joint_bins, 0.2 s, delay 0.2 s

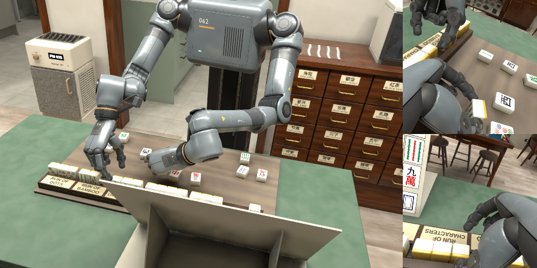R joints 38 17 -23 86 21 -74 49, 700 -89 87, 1 33 -94, 99 -15 -4, 26, tips 16 17 123, 26 75 125, 6 43 75, -13 40 66. L joints 39 13 -19 76 73 -84 7, 568 -25 52, -61 -45 -66, -69 70 16, 12, tips 16 -27 123, 25 -65 125, 6 -45 64, -13 -42 57. Torso joints 613. Base. Camera 1302 377 675, -79 -29 -53, -37 93 5

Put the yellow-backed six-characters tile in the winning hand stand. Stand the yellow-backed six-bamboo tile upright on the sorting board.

128 128 128 127 128 128 128 70 128 128 128 128 128 128 128 128 128 128 128 128 129 127 129 122 130 128 125 0 128 128 128 128 128 128 128 128 128 128 128 128 128 128 128 128
